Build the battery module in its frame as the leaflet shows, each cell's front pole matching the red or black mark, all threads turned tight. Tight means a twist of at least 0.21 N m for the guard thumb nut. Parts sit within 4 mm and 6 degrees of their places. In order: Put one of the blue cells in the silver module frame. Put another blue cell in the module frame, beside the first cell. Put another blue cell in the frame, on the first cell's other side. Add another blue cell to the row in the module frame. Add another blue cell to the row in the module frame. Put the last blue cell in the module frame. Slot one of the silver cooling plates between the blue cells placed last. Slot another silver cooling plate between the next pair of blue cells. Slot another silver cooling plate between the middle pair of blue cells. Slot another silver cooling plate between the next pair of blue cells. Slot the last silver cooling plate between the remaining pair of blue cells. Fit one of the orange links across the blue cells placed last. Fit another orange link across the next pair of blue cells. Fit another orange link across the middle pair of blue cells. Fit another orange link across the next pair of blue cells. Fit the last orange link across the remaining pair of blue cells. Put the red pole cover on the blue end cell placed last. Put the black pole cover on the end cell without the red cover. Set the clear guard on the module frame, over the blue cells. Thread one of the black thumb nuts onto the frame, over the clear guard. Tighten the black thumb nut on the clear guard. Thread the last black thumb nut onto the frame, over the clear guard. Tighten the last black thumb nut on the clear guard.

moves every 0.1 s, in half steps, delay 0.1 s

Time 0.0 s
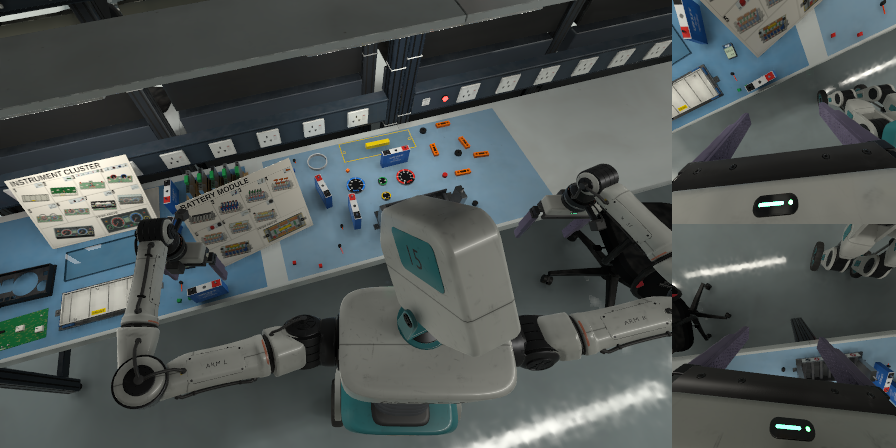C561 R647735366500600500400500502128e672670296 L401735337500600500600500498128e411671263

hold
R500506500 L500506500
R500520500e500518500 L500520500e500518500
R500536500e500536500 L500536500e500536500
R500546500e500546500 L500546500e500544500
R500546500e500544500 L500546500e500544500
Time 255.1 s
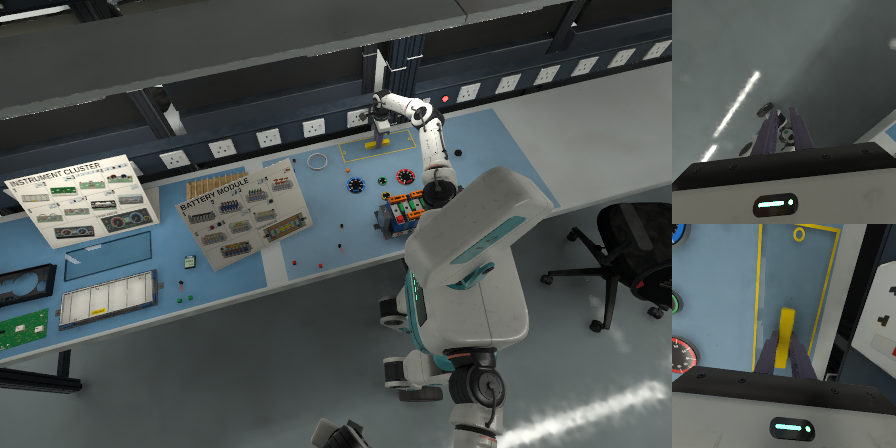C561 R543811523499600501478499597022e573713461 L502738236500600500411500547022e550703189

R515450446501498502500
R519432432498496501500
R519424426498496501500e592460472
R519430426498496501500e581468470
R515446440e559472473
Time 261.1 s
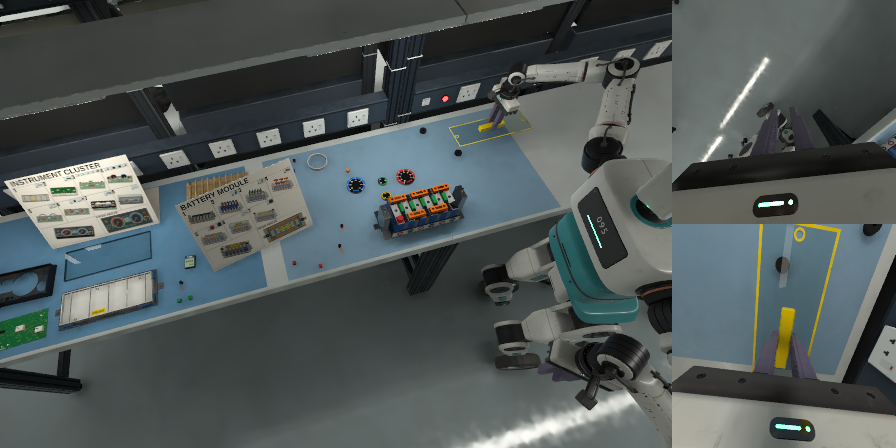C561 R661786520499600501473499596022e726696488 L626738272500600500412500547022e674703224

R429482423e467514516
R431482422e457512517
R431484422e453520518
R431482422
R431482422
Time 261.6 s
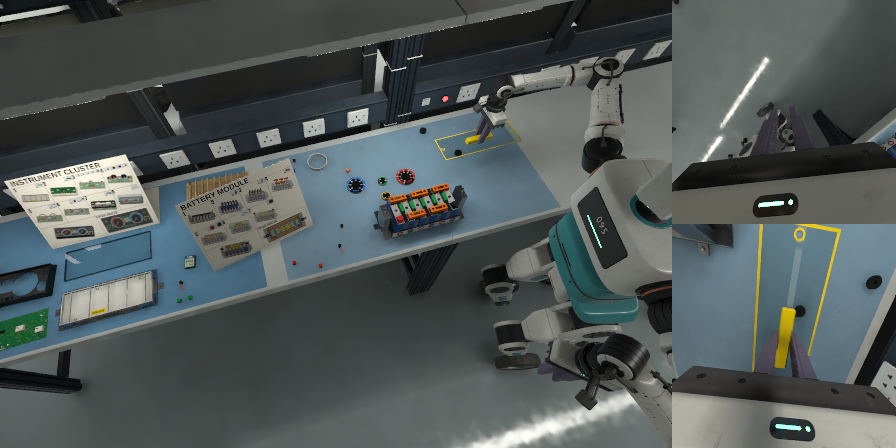C561 R642782499500600501473499596022e716700493 L626738272500600500412500547022e674703224

R431482422
R429482423
R429482423
R431482422
R431482422
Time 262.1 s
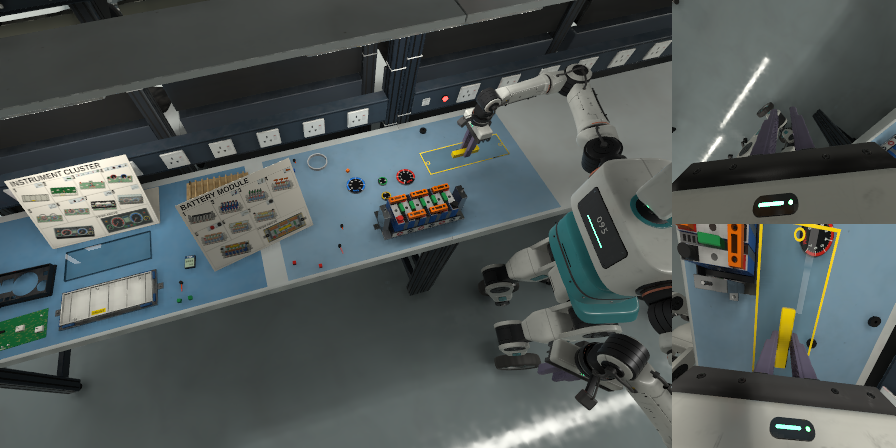C561 R623777478500600501473499596022e696708496 L626738272500600500412500547022e674703224

R431482422
R431484422
R429482423
R429482423
R431482422e409510457
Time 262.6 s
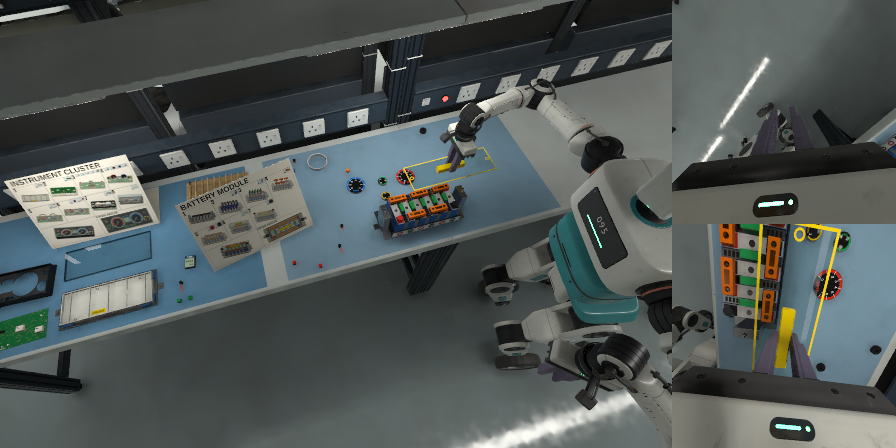C561 R604773456500600501473499596022e669718491 L626738272500600500412500547022e674703224

R431482422
R431484424
R435498427
R442514436
R462528458
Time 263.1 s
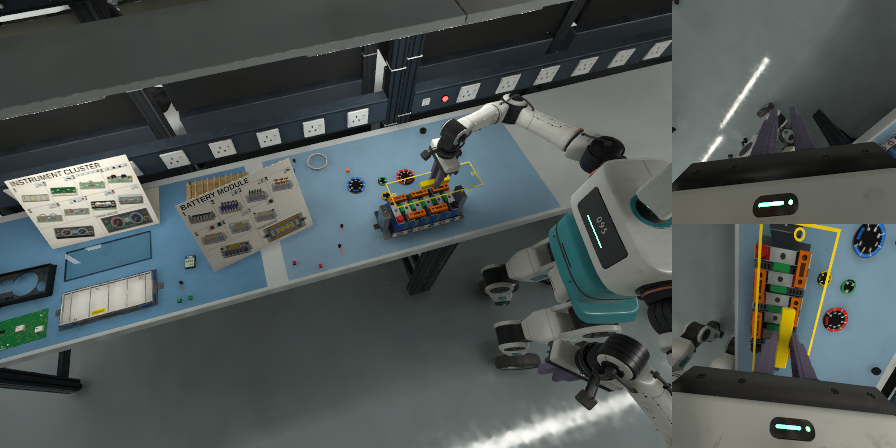C561 R585769436500600501473499596022e645720477 L626738272500600500412500547022e674703224

R485536482
R497524497499502503500
hold
R501500502500500500500
R502500499
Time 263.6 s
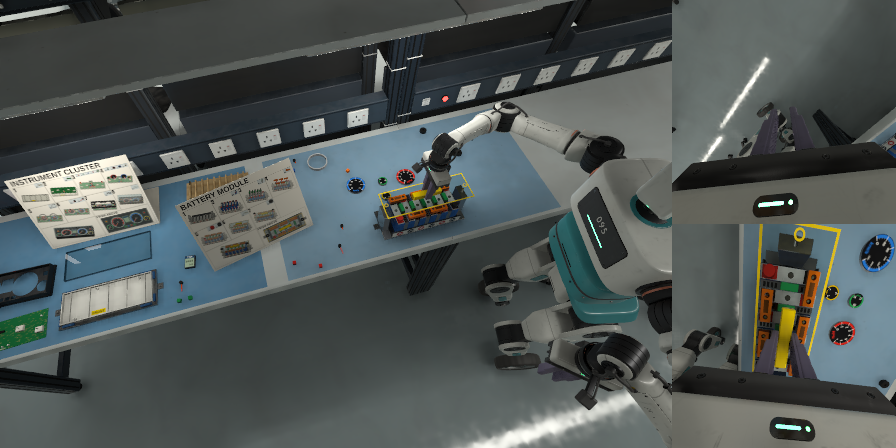C561 R580776430499600501474499597022e641723472 L626738272500600500412500547022e674703224

hold
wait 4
R500496500
hold
hold
hold
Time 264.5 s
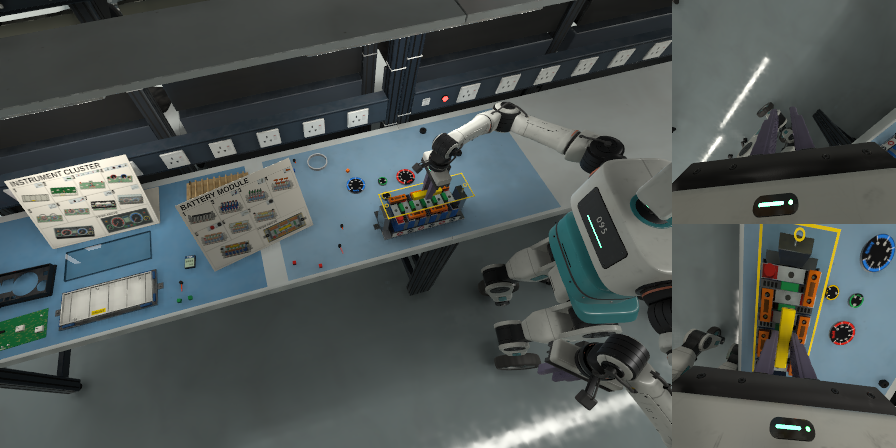C561 R580776430499600501474499596022e641723472 L626738272500600500412500547022e674703224

R497500499
R497506497
R497508497
R497510499
R497510499
R498510501
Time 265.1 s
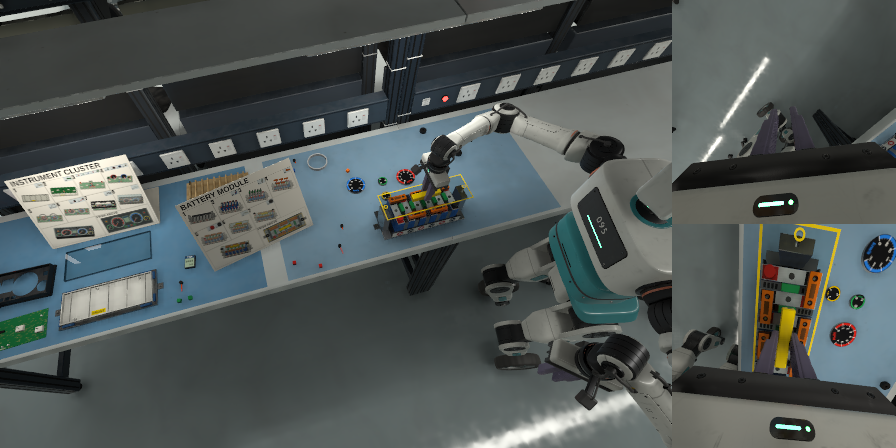C561 R579777429499600501474499596022e640724472 L626738272500600500412500547022e674703224

R500508500
R500510500
R500510500
R500510500
R500510500
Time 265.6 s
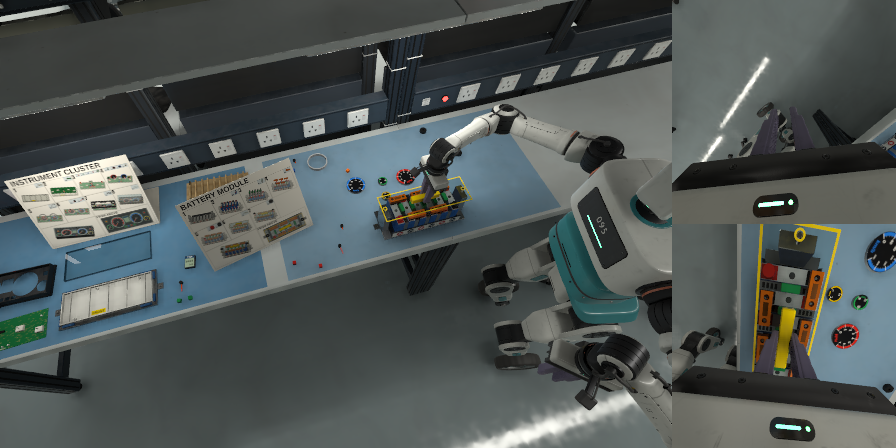C561 R579781429499600501474499596022e640725472 L626738272500600500412500547022e674703224

R500510500
R500508500
R500508500
R500506500
hold
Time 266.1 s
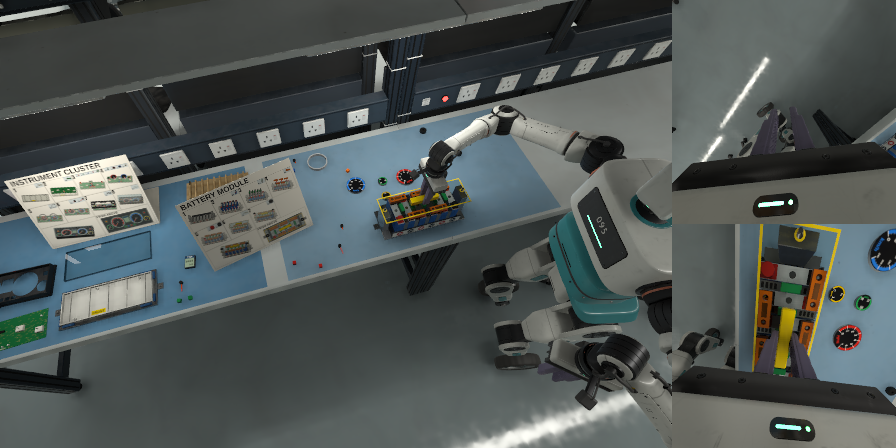C561 R579784429499600501474499596022e641726472 L626738272500600500412500547022e674703224

R500500500
hold
hold
R500500500501500502512
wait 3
R500502500500500500500
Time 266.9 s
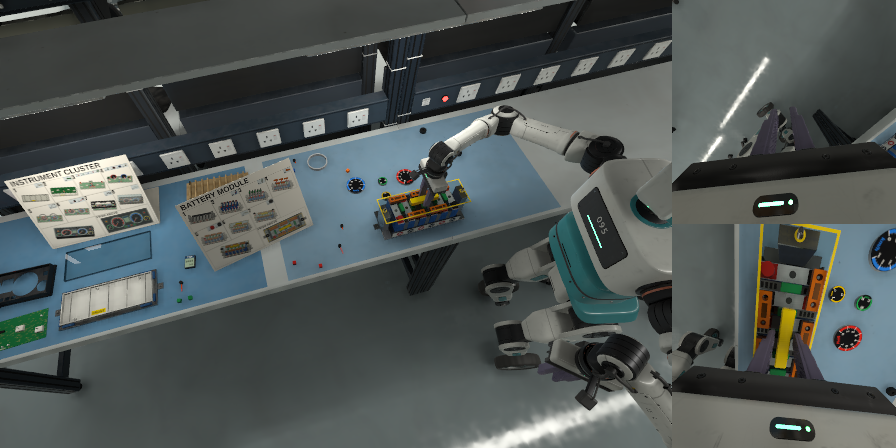C561 R579784429499600501474499596034e641726472 L626738272500600500412500547022e674703224

hold
R500500500
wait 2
R500482500
R501462504500498500500
R509444520500490500500
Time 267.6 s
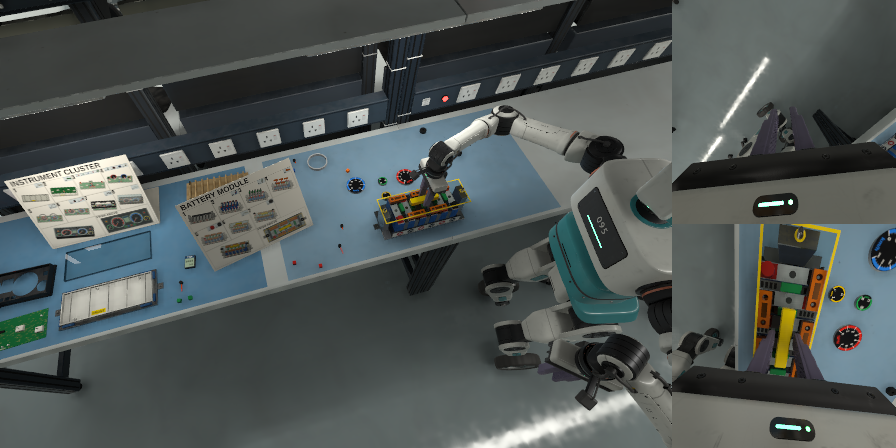C561 R579783429499600501474499596034e641726472 L626738272500600500412500547022e674703224

R516440541500478500504
R527470567500466500500
R535508583499458498506
R542530589499454498500
R543534589500452500503
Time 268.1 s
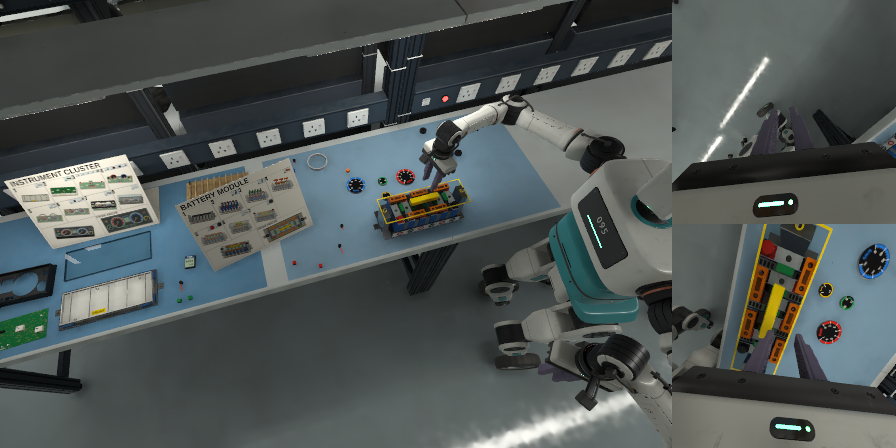C561 R585774443499600501451499587040e649721480 L626738272500600500412500547022e674703224

R545534586500452500500
R548532585501454497500
R552532584501454497500
R554532583500452500505
R555532580500452500500
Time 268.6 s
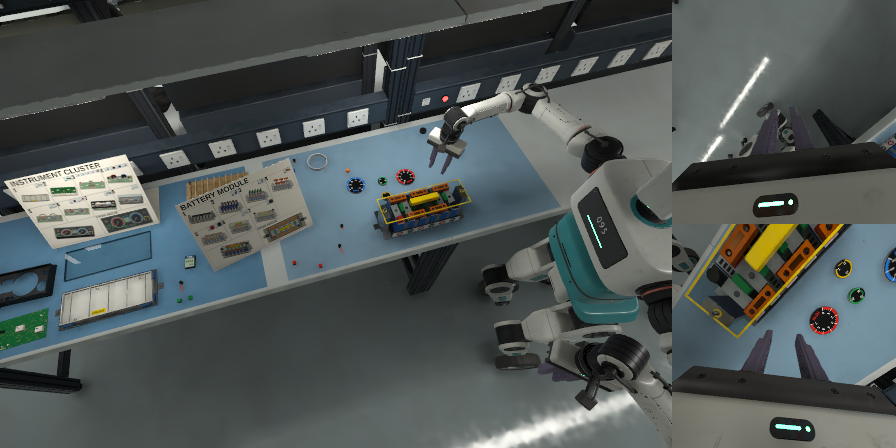C561 R597783466499600500418499558043e669719491 L626738272500600500412500547022e674703224

R557532578500454500500
R558532577500454500500
R562532576502454499504
R564532575501454497500
R565532573499454498500
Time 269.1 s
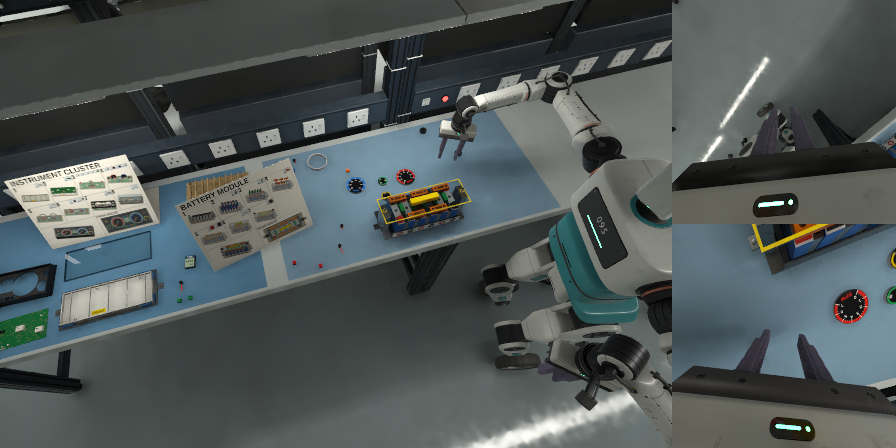C561 R613792488499600500402499517052e688713496 L626738272500600500412500547022e674703224

R566532568500454500500
R563528565500458500503
R551522550502468499500
R535516532502478499500
R516508516500488500500
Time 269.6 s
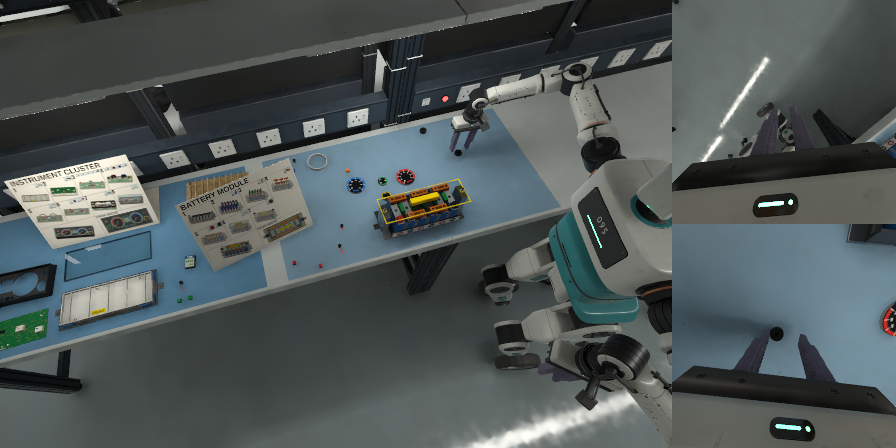C561 R630800505500600500402499479055e700705496 L626738272500600500412500547022e674703224

R505502507500496500500
hold
hold
hold
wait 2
R501512497
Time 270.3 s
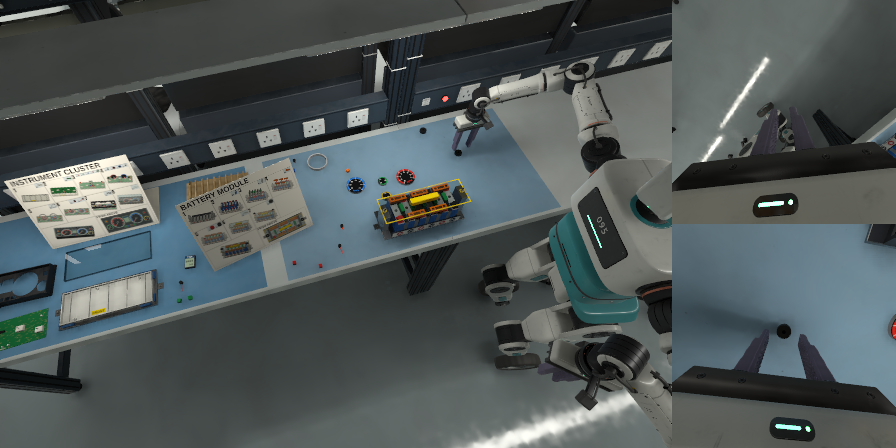C561 R632801508500600500404500473055e701705496 L626738272500600500412500547022e674703224

R501528497
R502538499
R500538500
R500536500
R500530500
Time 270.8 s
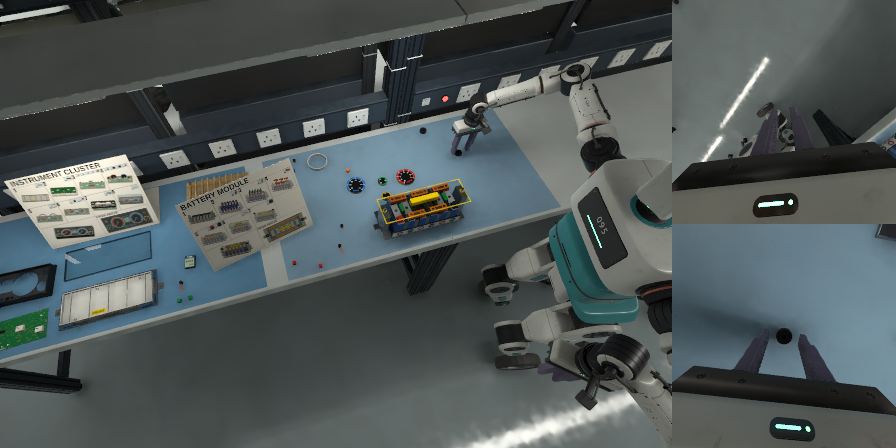C561 R632808507500600500404500473055e698706496 L626738272500600500412500547022e674703224

R500516500
hold
R501500502
R500500500500500500464
R500500500
hold
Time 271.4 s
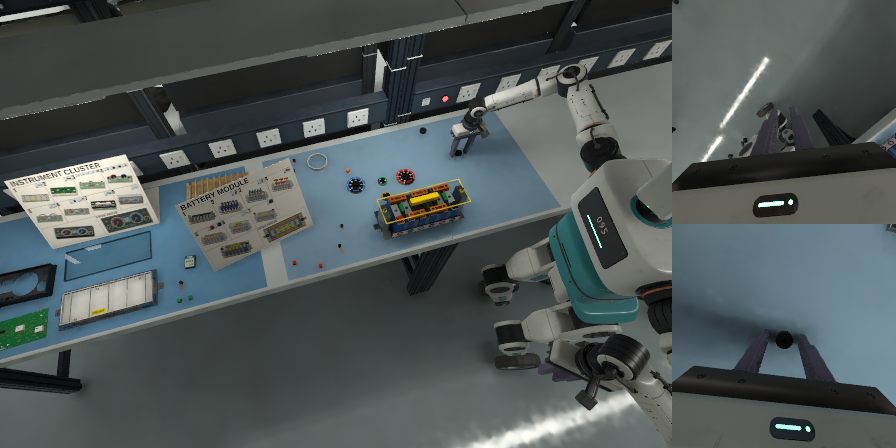C561 R632812507500600500404500473055e697708496 L626738272500600500412500547022e674703224

hold
hold
hold
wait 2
R498486488500498500500
R493468473500494500500
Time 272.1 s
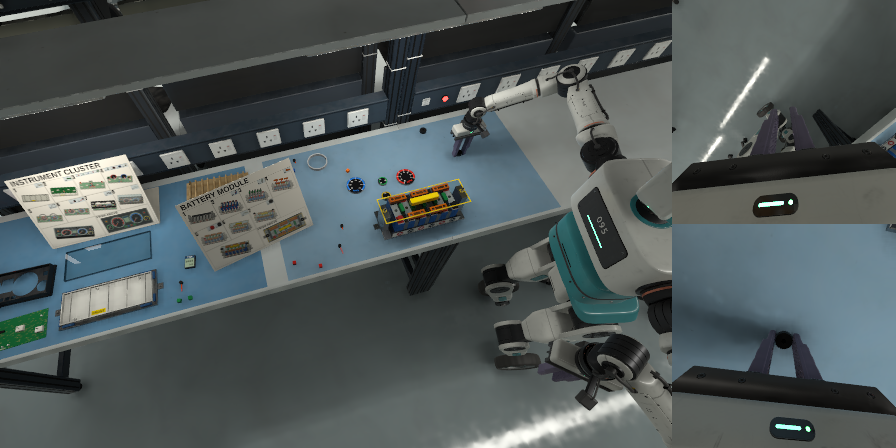C561 R632812507500600500404500473031e697708496 L626738272500600500412500547022e674703224

R489446455500490500500
R488432441500486500500e519496500
R485422433500486500500e516498499
R484422429499484498500
R485426427499484498500
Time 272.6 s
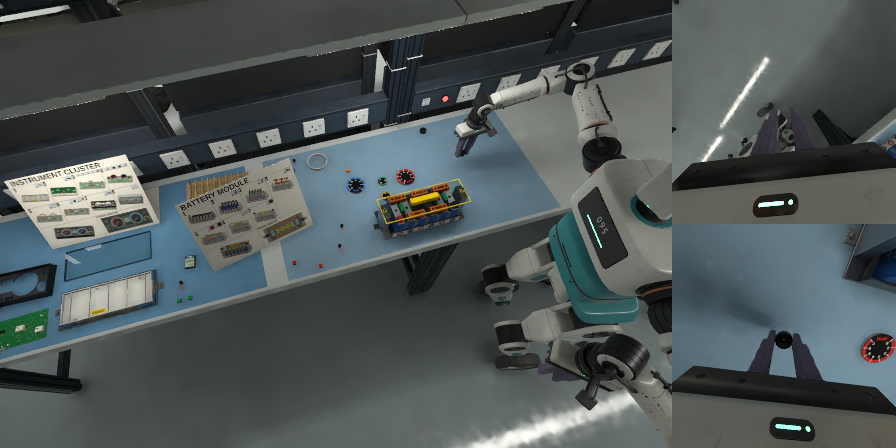C561 R629795493499600501407499463031e701705496 L626738272500600500412500547022e674703224

R482430424497484499500
R483436419497482499500
R481440414497480499500
R479448410499480498500
R478456406500480500500
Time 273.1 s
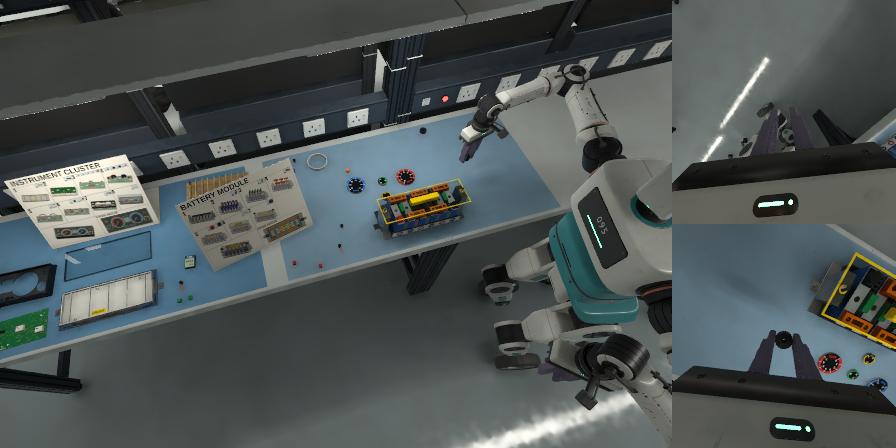C561 R624776471500600500415500447031e696707496 L626738272500600500412500547022e674703224

R477464402500478500500
R479472402497478499500
R479494403497480499500
R481514414500482500500
R487532445500488500500
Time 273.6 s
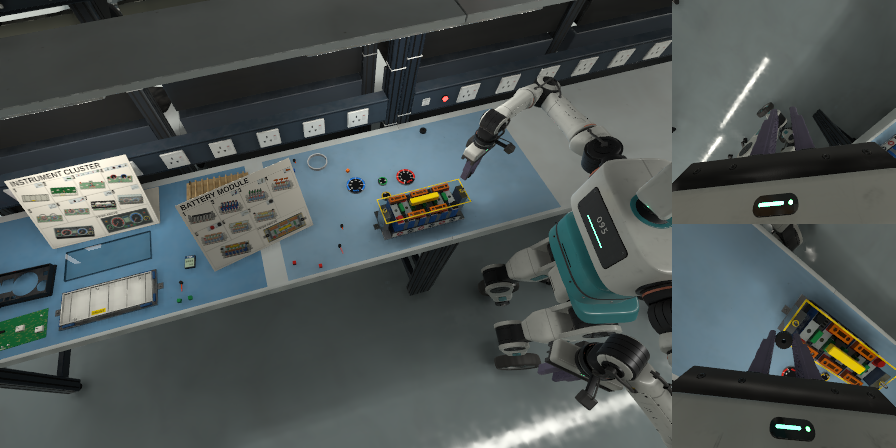C561 R618770444500600500427500432031e676716494 L626738272500600500412500547022e674703224

R494538477498494501500
R498526494
hold
hold
hold
R501500502
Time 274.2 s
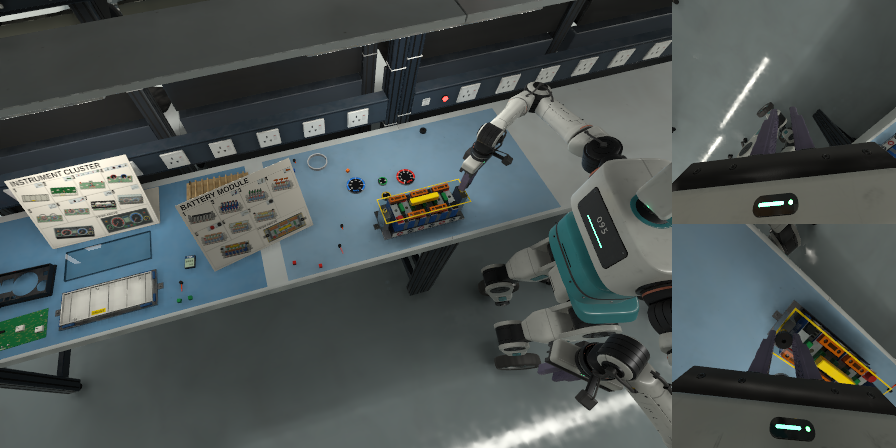C561 R617776439500600499430499429031e670720492 L626738272500600500412500547022e674703224

hold
hold
hold
R500510500
R499520498
R499522498
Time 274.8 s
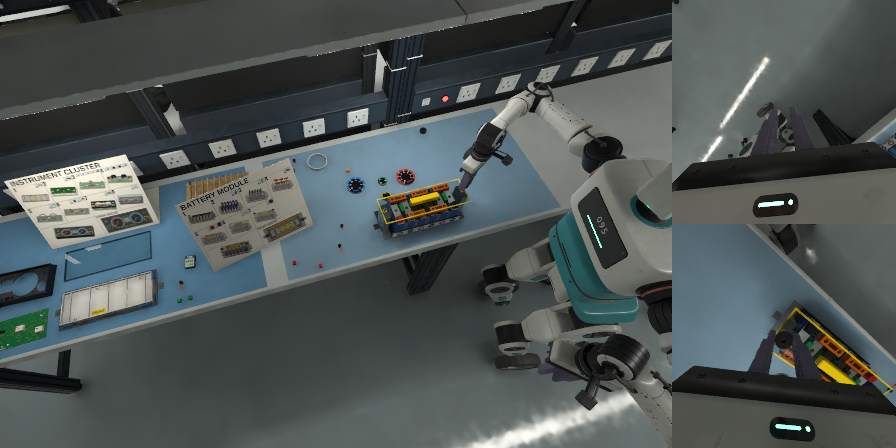C561 R617777439500600499430499429031e671720492 L626738272500600500412500547022e674703224

R502518499
R500518500
R500522500e503498501
R500510500e500494500
hold
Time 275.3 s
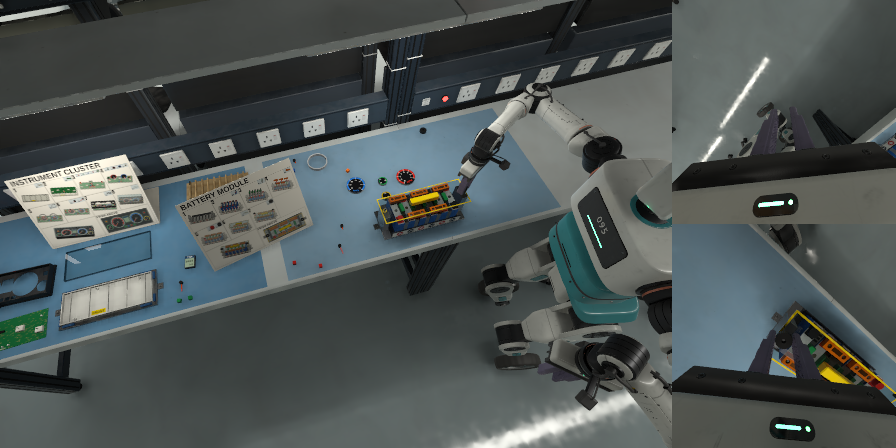C561 R617782439500600500430500429031e671720492 L626738272500600500412500547022e674703224

hold
R498502501500516500500
R498502501500536500500
R498502501500568500500
R498502501500596500500
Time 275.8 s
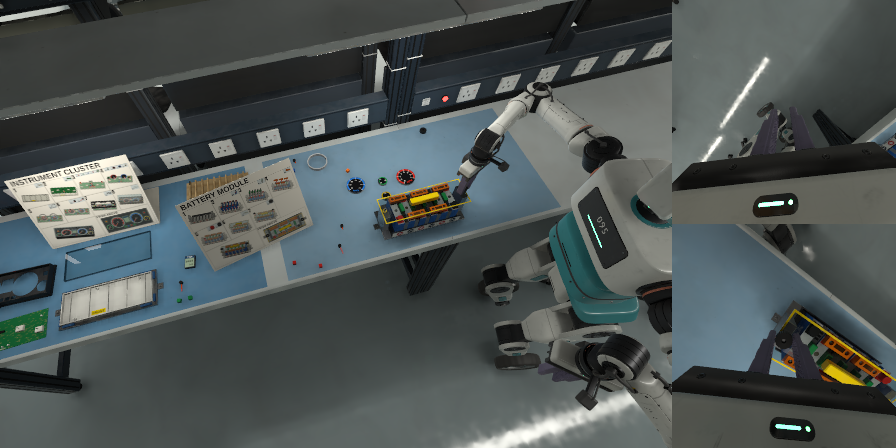C561 R617782439500600500421500438031e671720492 L626738272500600500412500547022e674703224

R498502501500608500500
R498502501500610500500
R501502502500612500500
R501502502500612500500
R501502502500612500500
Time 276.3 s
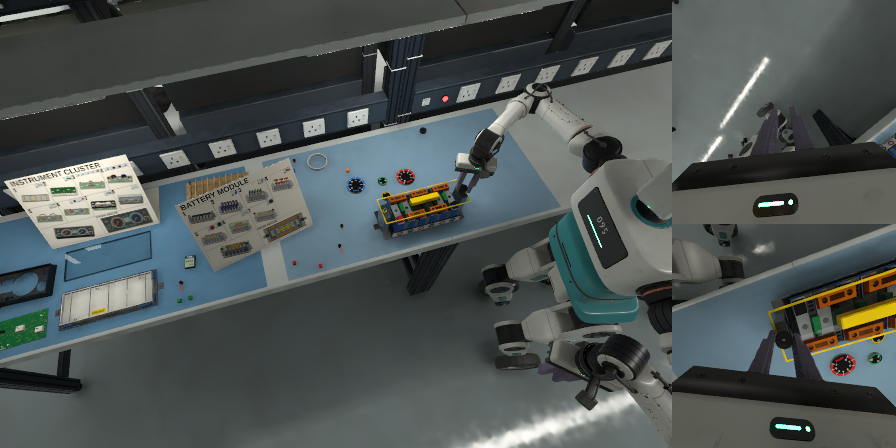C561 R617782439499600500405500530031e671721492 L626738272500600500412500547022e674703224

R501502502500612500500
R503502501500612500500e500496500
R503502501500610500500
R502502499500610500500
R504502499500612500500
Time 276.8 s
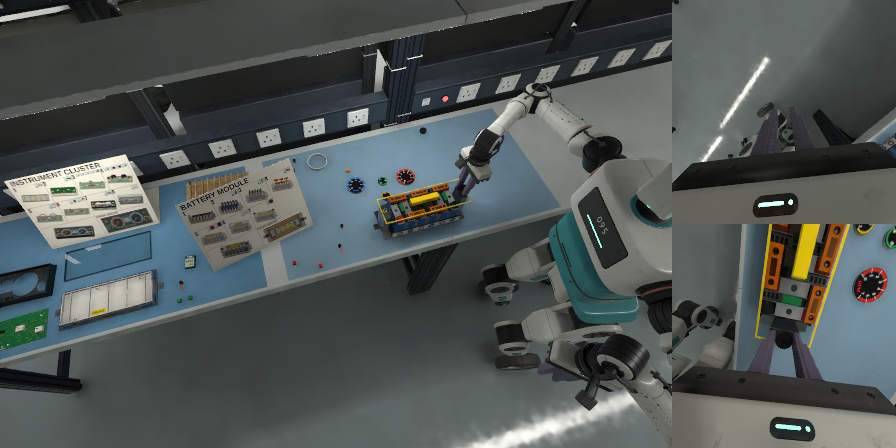C561 R616782439499600500478500597031e671721491 L626738272500600500412500547022e674703224

R504502499500612500500
R504502499500610500500
R503502497499610498500
R503502497499610498500
R503502497498610501500
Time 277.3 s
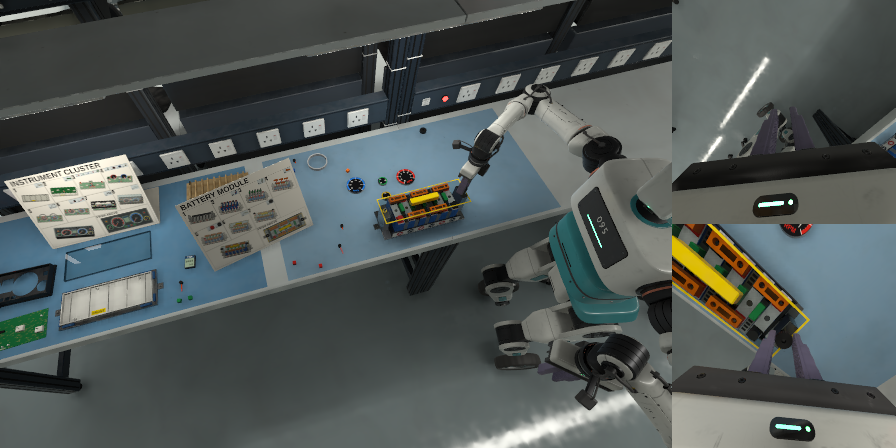C561 R617783440500600501573499568031e670722491 L626738272500600500412500547022e674703224

R503502497498612501500e503496501
R501502496498612501500
R501502496498604501500
R501502496498564501500
R501500496498522501500
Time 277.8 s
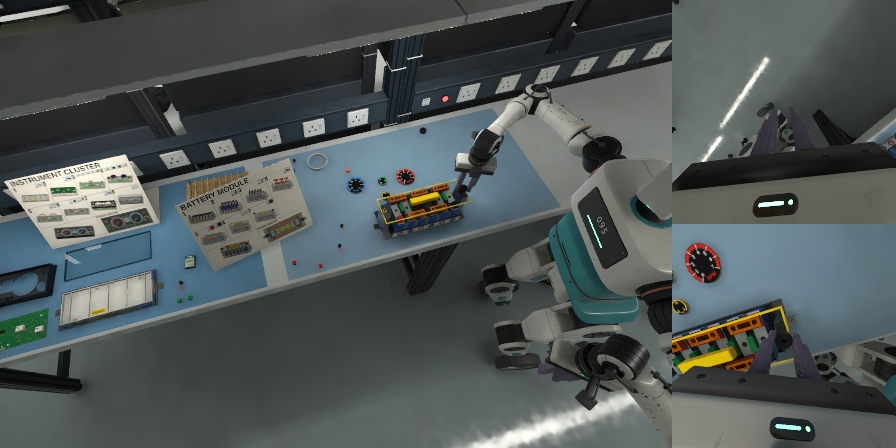C561 R617783440500600501596500473031e671722491 L626738272500600500412500547022e674703224

hold
hold
R499502496498500501510
R499502496498500501508
hold
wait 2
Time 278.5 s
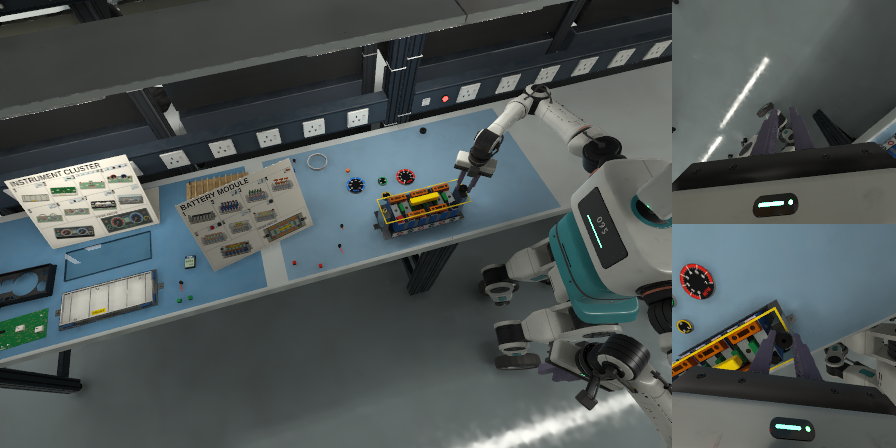C561 R617783440500600500593500464039e671722491 L626738272500600500412500547022e674703224

hold
R500498500500492500500
R498498501500476500500
R498498501500450500500
R500500500500418500500
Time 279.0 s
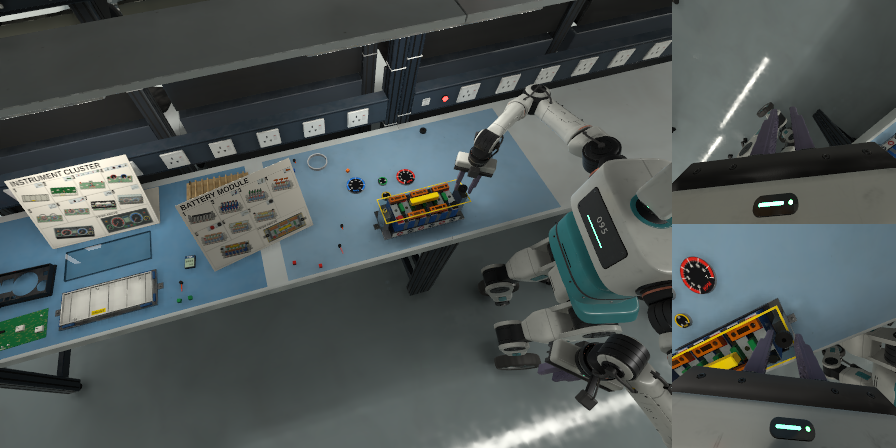C561 R617783439500600500596500472039e671722491 L626738272500600500412500547022e674703224

R500500500500398500500
R500500500500392500500
R500500500500390500500
R500500500500390500500e501492502
R500500500500390500500
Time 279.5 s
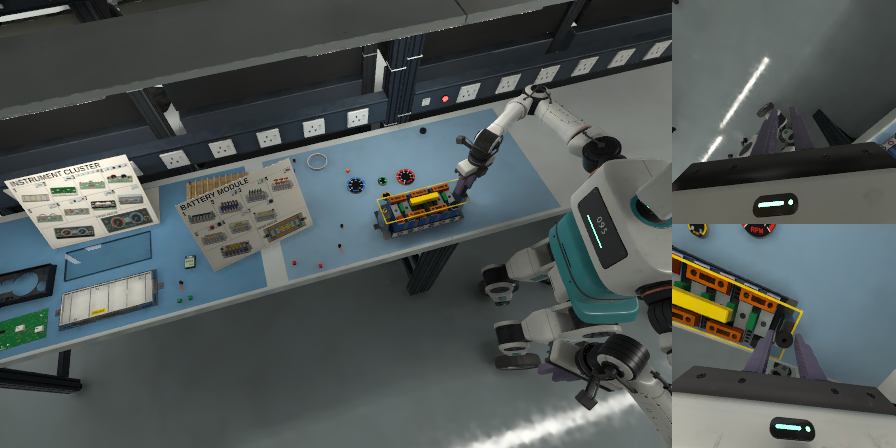C561 R617783439500600500581500558039e670722491 L626738272500600500412500547022e674703224

R500500500500390500500
R500502500500390500500
R500500500500392500500
R500500500500392500500
R500500500500390500500
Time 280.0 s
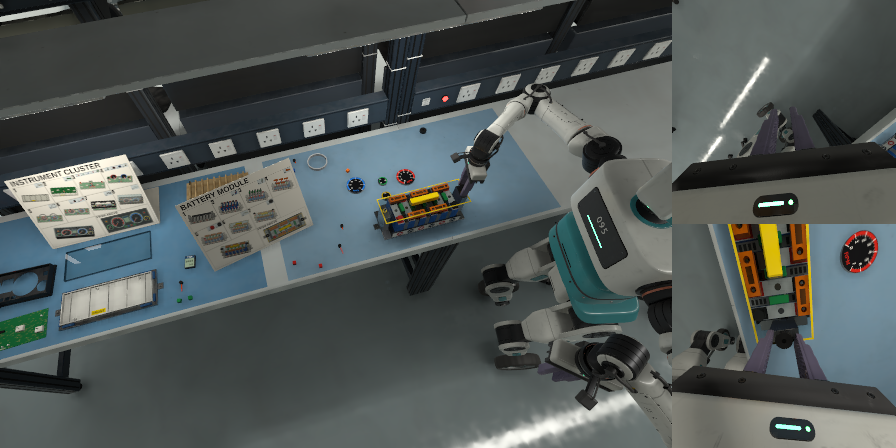C561 R617783439500600501492499600039e670721491 L626738272500600500412500547022e674703224

R500500500498390501500
R500500500498390501500
R500500500500390500500
R500500500500392500500
R498500501500392500500e501492502
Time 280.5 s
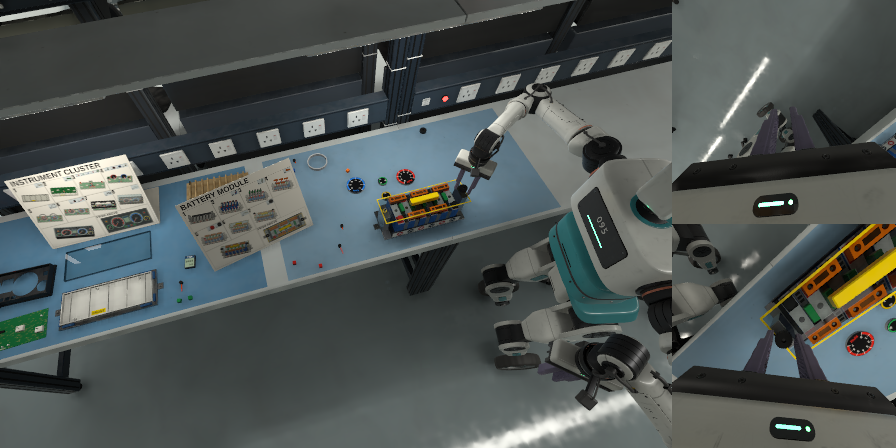C561 R617783439500600500410500543039e671721492 L626738272500600500412500547022e674703224

R500500500500390500500
R500500500500390500500
R500500500500390500500
R500500500500392500500
R502500499500392500500
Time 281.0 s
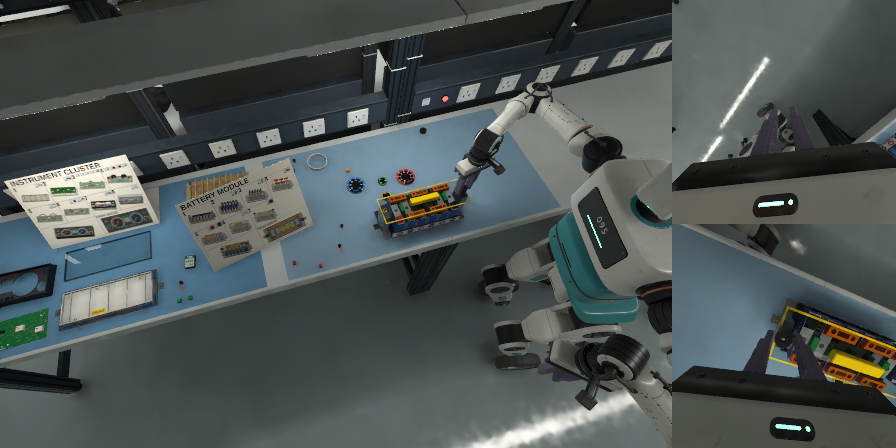C561 R616783439500600499416499445039e671720492 L626738272500600500412500547022e674703224

R500500500500390500500
R500500500500390500500
R500500500500390500500
R500500500500390500500
R500500500500416500500
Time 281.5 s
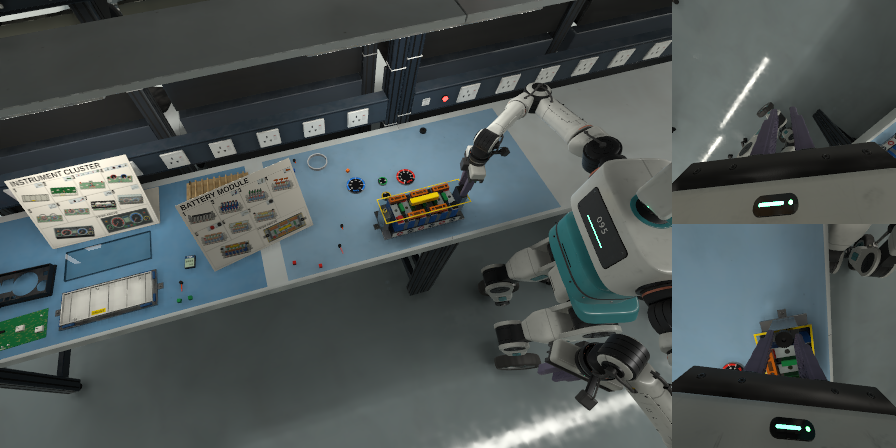C561 R617783439500600499504499400039e671721492 L626738272500600500412500547022e674703224

R500500500500460500500
hold
hold
R500500500501500502480
hold
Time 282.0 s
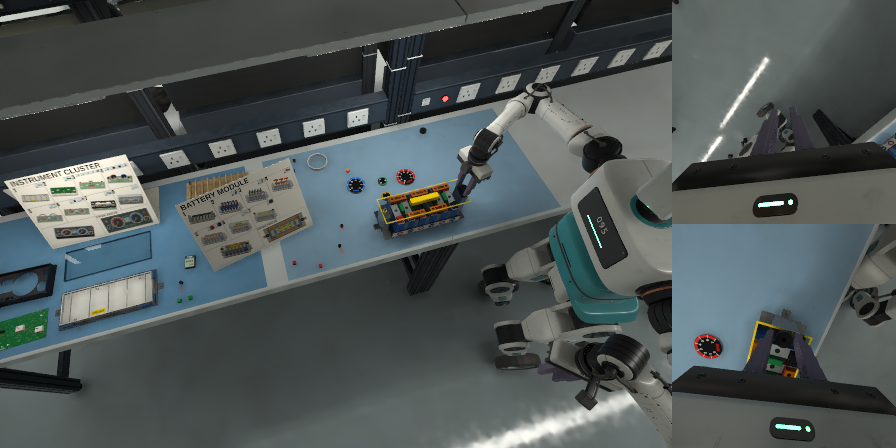C561 R617783440501600499542499409039e671721492 L626738272500600500412500547022e674703224

hold
hold
hold
hold
R500500500500508500500
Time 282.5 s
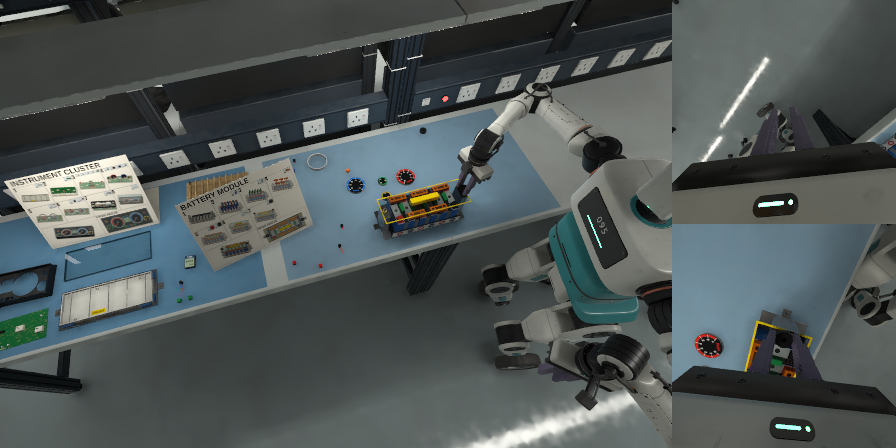C561 R617783439500600500542500409030e671721492 L626738272500600500412500547022e674703224

R500500500500524500500
R500500500500550500500e497494499
R500500500499582498500
R500500500499602498500
R500500500500608500500
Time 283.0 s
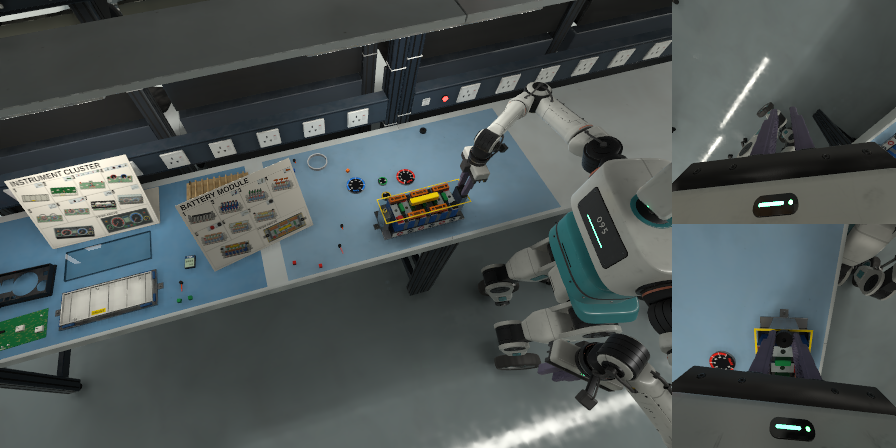C561 R617783439500600500505500400030e671720492 L626738272500600500412500547022e674703224

R500500500500610500500
R500500500500610500500
R500500500500610500500
R500500500500610500500
R499500498500610500500
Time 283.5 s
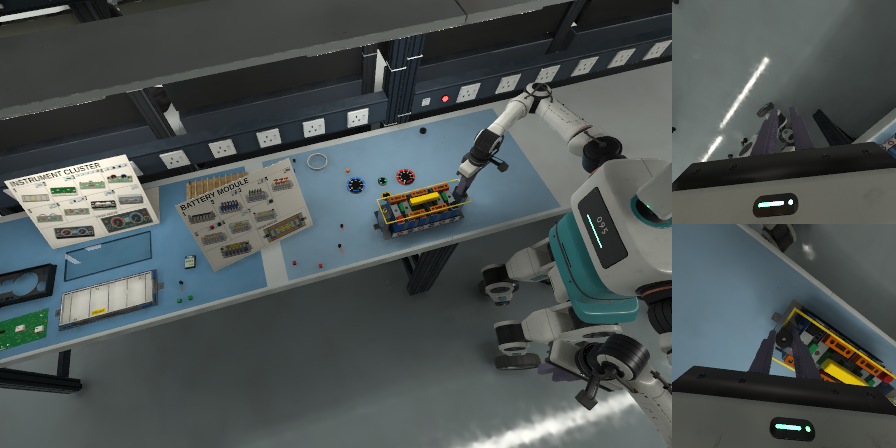C561 R617783440500600500417500444030e671721492 L626738272500600500412500547022e674703224

R497500499500610500500
R497500499498610501500e500496500
R497500499498608501500
R497498499500608500500
R497498499500610500500
